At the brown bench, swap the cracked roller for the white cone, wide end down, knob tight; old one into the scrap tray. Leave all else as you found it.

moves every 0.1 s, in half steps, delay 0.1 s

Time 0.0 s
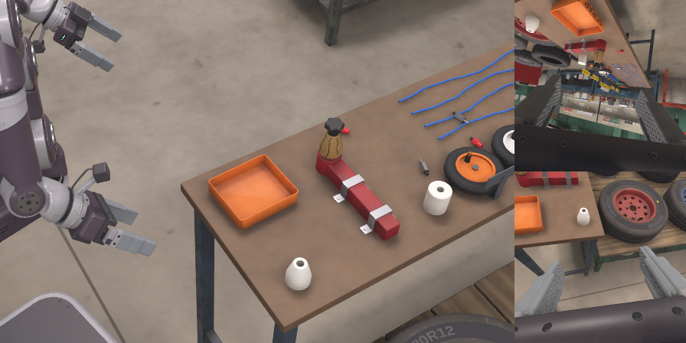C548 R460776459576564516543470415094e407678480 L432777584581558495504503600094e358682571

hold
R500498500 B501501498
B503505493
L498500502 B506509485
R496498506 B509514477
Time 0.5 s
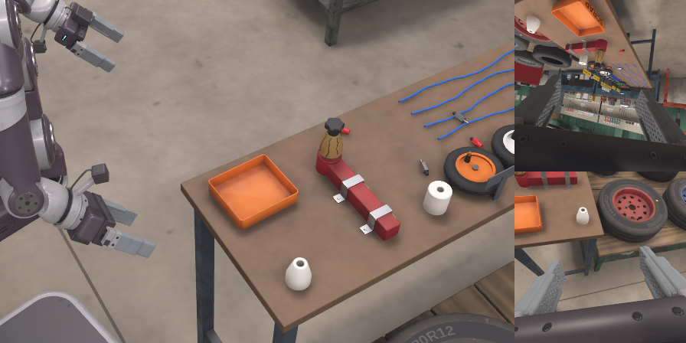C548 R459776459576564515542471414094e407678481 L433777584581558494505503600094e359682572

B513518470
B516522464
B519526457
B521530450
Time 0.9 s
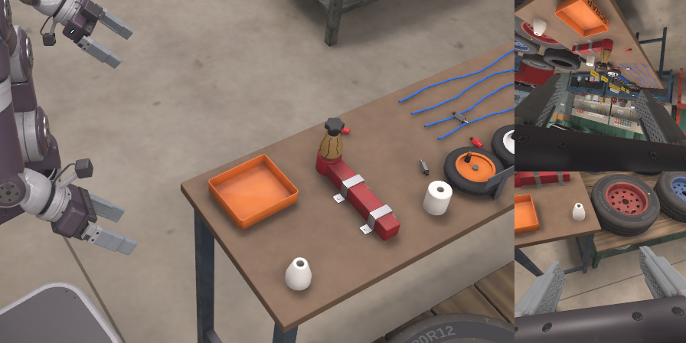C548 R451776460577564507533471410094e402678486 L437777587580558486515503599094e362682581

B524533444
B527536439
B529539434
L502500506 B531541430
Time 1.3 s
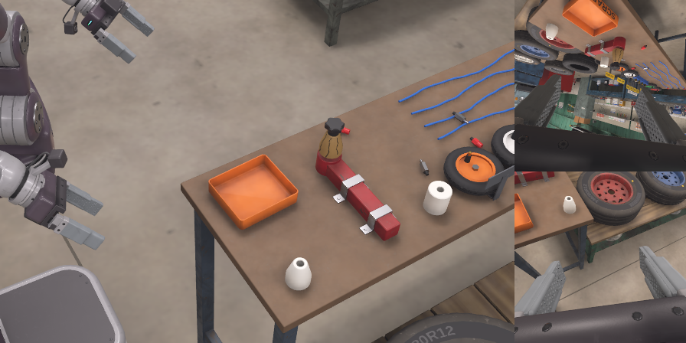C548 R438776463577564494516471406094e395678497 L447777591577558472532503595094e372682597

B533543426
B534545423
B535546421
B536547418
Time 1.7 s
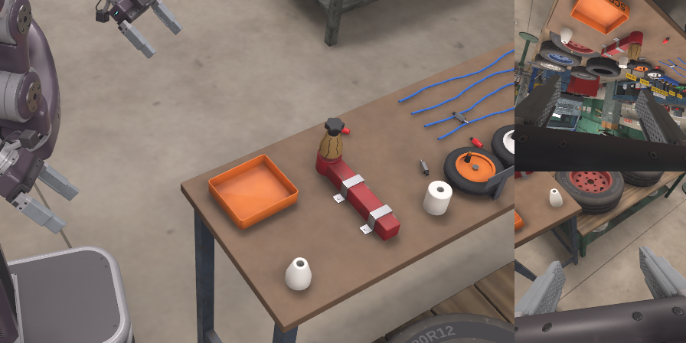C548 R423776471573564476494471405094e388678513 L460777593568558456553503585094e388682616

B537548418
B537549417
B537548417
B537547418
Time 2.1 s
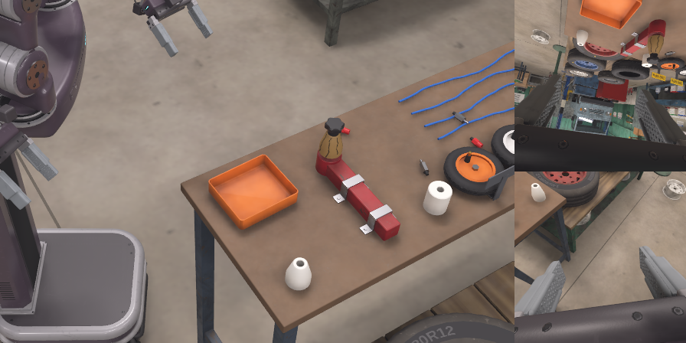C548 R408775483565563458471471409094e385678533 L475777592555558440573503569094e410682632

B536547420
B534545423
B533543426
B531541430
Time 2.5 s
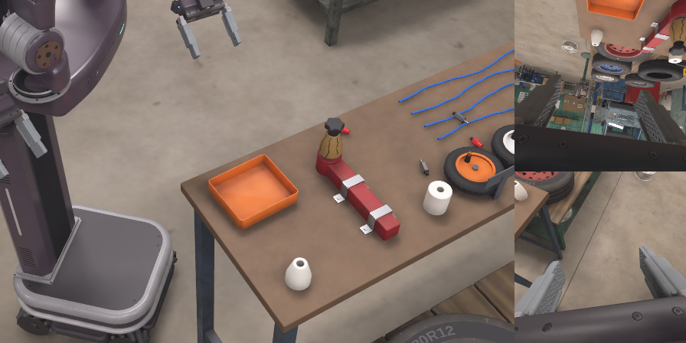C548 R398775498553563444450470419094e387678552 L489777588539558428587503549094e436682642

B529540433
B527537438
B525533444
B522530450
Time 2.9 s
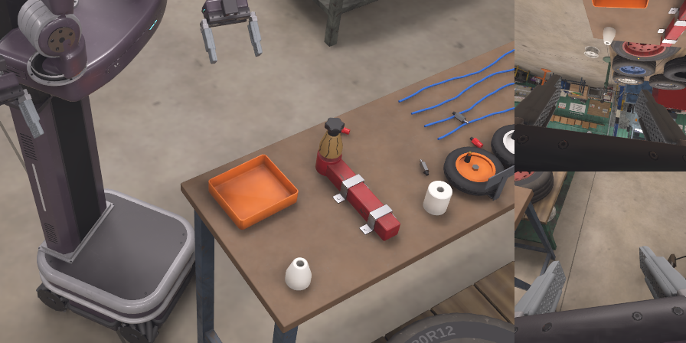C548 R392775512541563434435470430094e392678567 L499777582524558422595503531094e459682646

B519526456
B516522463
B513518469
B509514477
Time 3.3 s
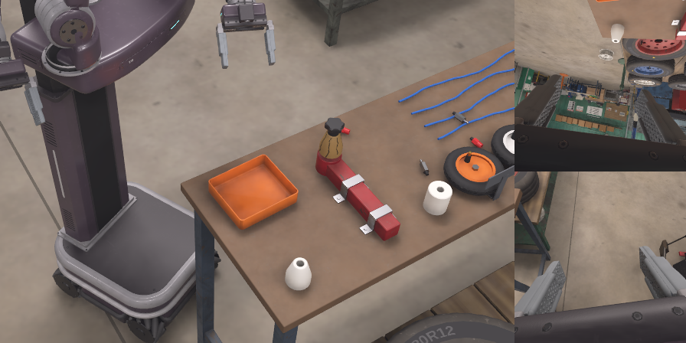C548 R390775521532564430426470439094e397678577 L505777576513558420598503519094e474682645

B506509485
B503505492
hold
hold
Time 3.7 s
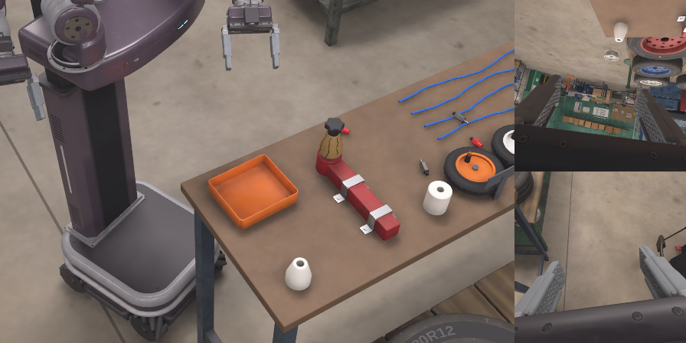C548 R389775524529564429424470442094e400678580 L507777575510558419599503515094e480682644

hold
hold
hold
hold
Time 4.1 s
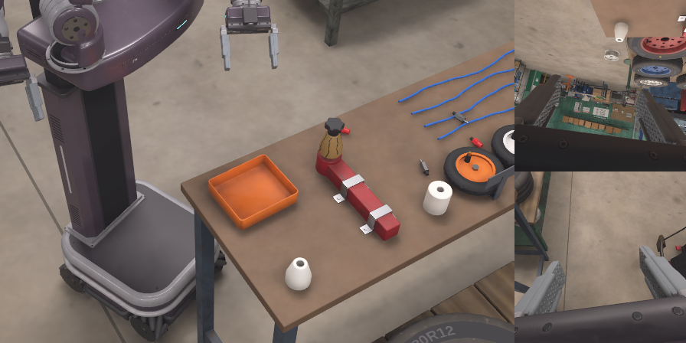C548 R389776524529564429424471442094e400678580 L506777575510558419599503515094e480682644

Le504496496
hold
hold
R524508494504492496492 L512508501509506487500
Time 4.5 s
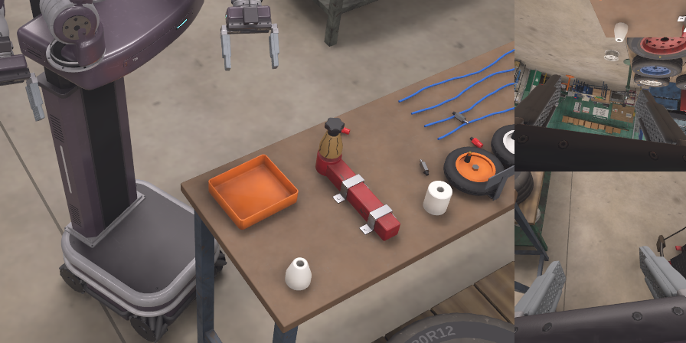C548 R389776524529564429424471442094e399677580 L506777575510558419599503515094e480681644

R553518486505484492500 L528518502518512473500
R583530480509474487500 L544532503531518459500
R604540476513466485500 L556542504542526449500
R619546479515460487500 L565546505550534446500
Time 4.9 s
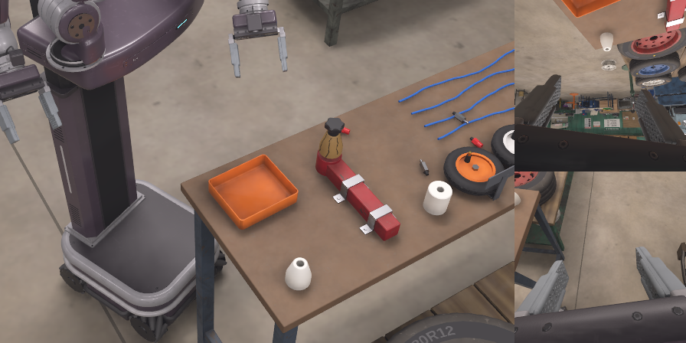C548 R402781520544565438431479430086e396679575 L514782575517568429597478502094e481682642

R625548484517458489500 L569548509556538449500
R626548494515458493500 L571552513561542457500
R621546503512460495500 L571548515559542463500
R587532505508472497500 L555532512542532477500
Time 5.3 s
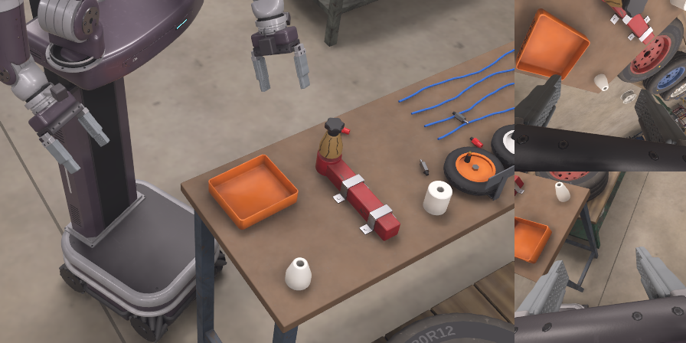C548 R429792517564567463455493411086e397686557 L528793576527585454578453459094e487687634

R551516508504484498500 L537518509527520490500
R531508510502490500500 L523512510520512494500
R527508510502490500500 L517512509516512497500
R529510508502490500500e517512485 L517510507516514499500e513514491
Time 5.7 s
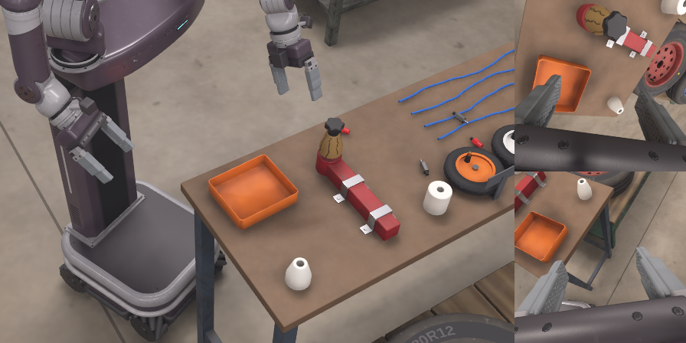C548 R441796518568568474467497406086e403690549 L536799578528591468566458438094e494688626

R531512506502490500500 L520510504516514499500e508520497
R531510506502492500500 L519512507518514501500
R535508507502490500500 L524510504518520501500
R557522516504482500500 L541526511528532504500
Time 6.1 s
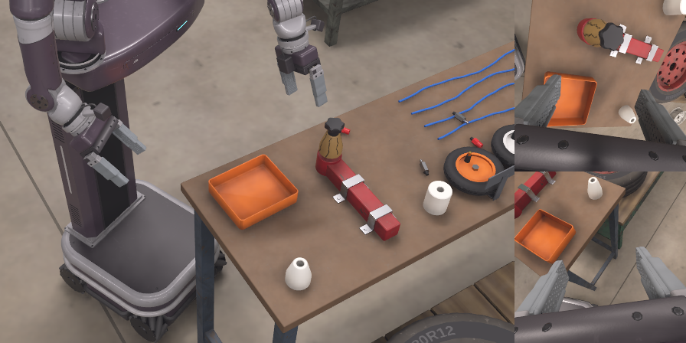C548 R448799518570569480474499404086e407692546 L540801578527593477558465427094e497691623

R584532522504476502500 L560542517539546509500
R602538528504474502500 L570550519537556517500
R613542535502472502500 L572550521530560524500
R616542543500472502500 L558542520518552525500
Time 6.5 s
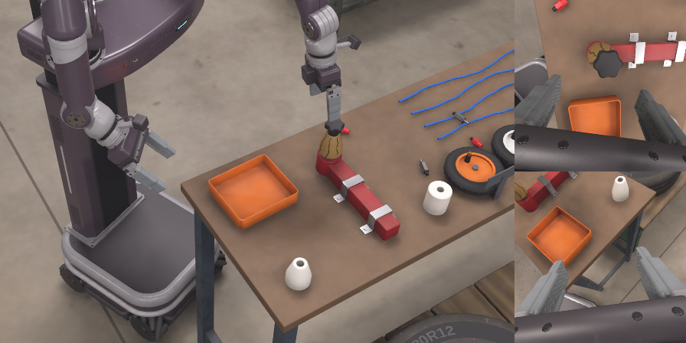C548 R468807523571570495491502400086e419698540 L553811581513599495529492405094e508703619

R612540549500474500500 L539530515508540519500
R608540554500478498500 L521514510501524512500
R607538556498480498500 L506504506
R607538560498482496500e590546525
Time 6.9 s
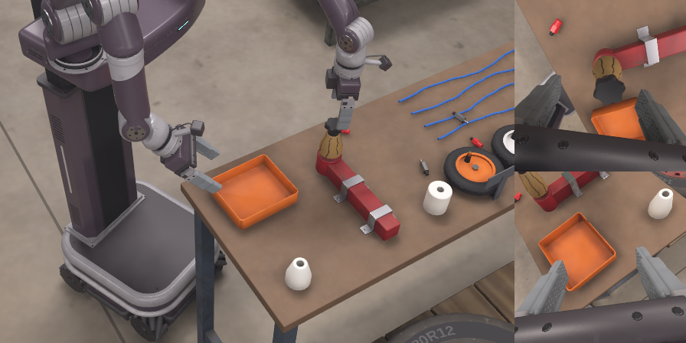C548 R494816533570571509510502401086e440707540 L561817584499600500505500400094e519716618

R607538562500486494500e588548527
R603534560500488494500
R595530561497490492500
R576524550497492492500
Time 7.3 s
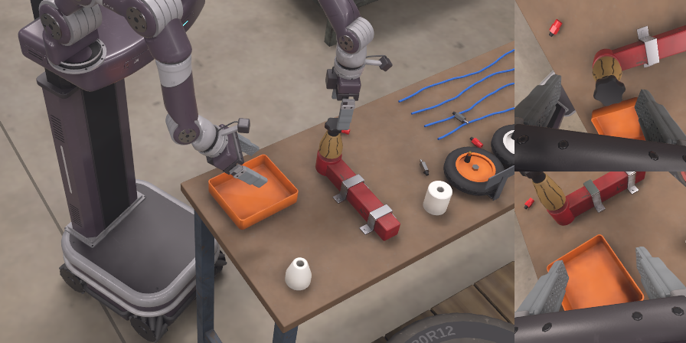C548 R518824547571568516521501402086e458717547 L561817584500600500505500400094e519716618

R553516536500494494500
R530506520
R509500507
R500500502500500498500
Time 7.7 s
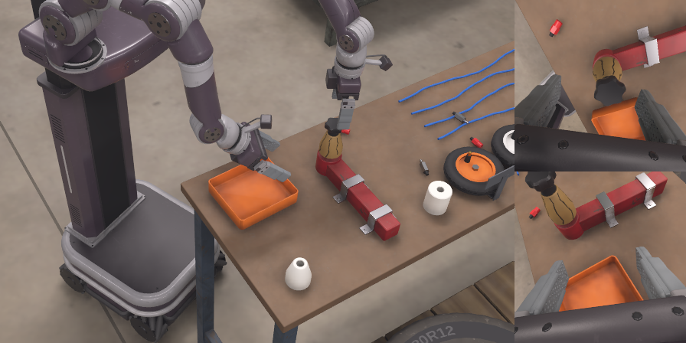C548 R528828554573566519525500403086e466724552 L561817584500600500505500400094e519716618

R498498500
hold
hold
hold
L496496502
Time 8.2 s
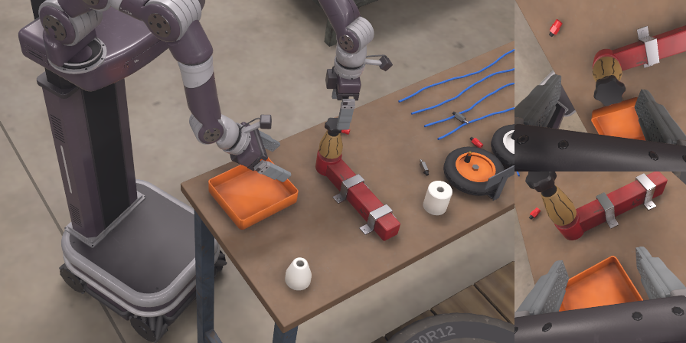C548 R528828554573566519525500403086e466724553 L561817584500600500505500400094e519716618

R496496502
hold
hold
L498502500500500500474
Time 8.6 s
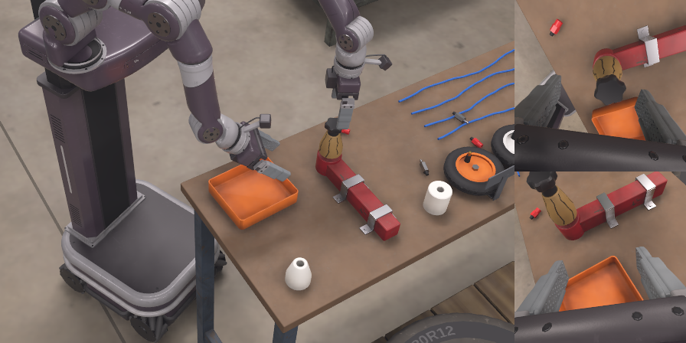C548 R528827554573566519525500403086e466724553 L561817584500600500505500400094e519716618

L491516493
L487532485500502500500
L487542483
L487546485500502498500
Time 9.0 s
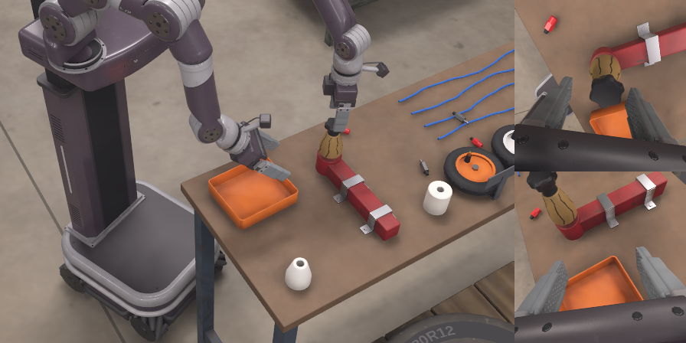C548 R528827554573566519525500403086e466724553 L560822582500600500504500400068e519719616

L491542491
L496536498
L496520502
hold
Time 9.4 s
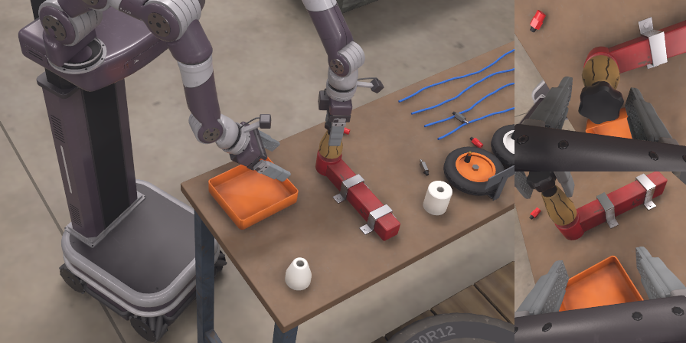C548 R528827554573566519525500403086e466724553 L558831580500600500504500400068e520725613

hold
hold
L500496500500500500488
L502494500500500500460
L500494502500500500460
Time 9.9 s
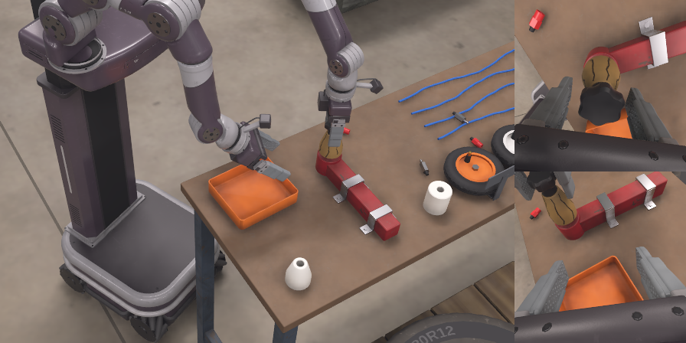C548 R528827554573566519525500403086e466724553 L558831580500600500504500400063e520726613

L500496502500500500490
L500496502500500500490
L500496502500498500490
L500496502500484500500
L500496502500462500500
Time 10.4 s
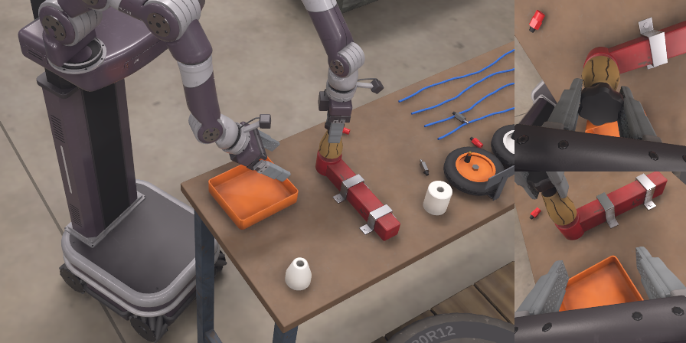C548 R528827554573566519525500403086e466724553 L558831580500600500504500400045e520726613

L500496502500428500500
L500496502502402500500
L500496502502392500500
L500496502502392500500
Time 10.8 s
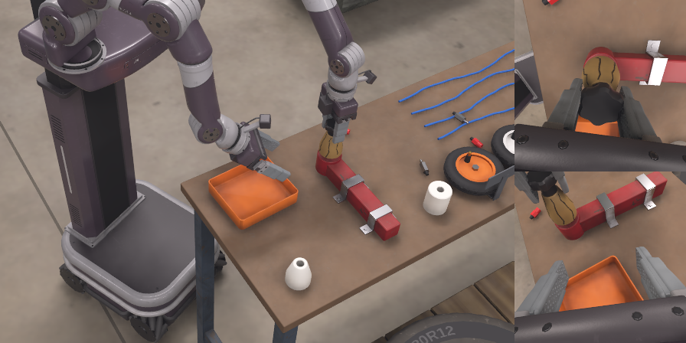C548 R528827554573566519525500403086e466724553 L558831580500600500550500413045e520726613

L500496502502392500500
L500496504502390500500
L498496504504392500500
L498496504504392500500
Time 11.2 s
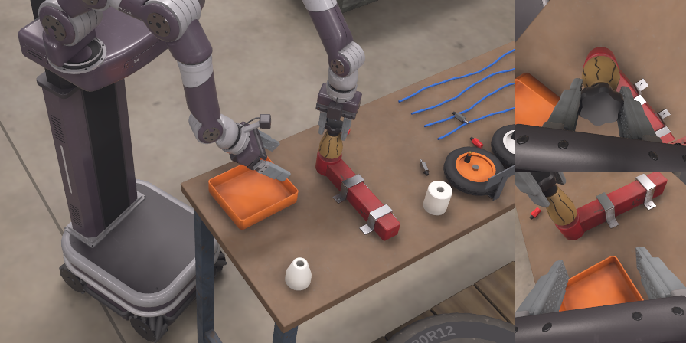C548 R528827554573566519525500403086e466724553 L559831579500600499598500478045e520726613

L498496504502392500500
L498496504502392500500
L498496504504394500500
L496496504504392500500
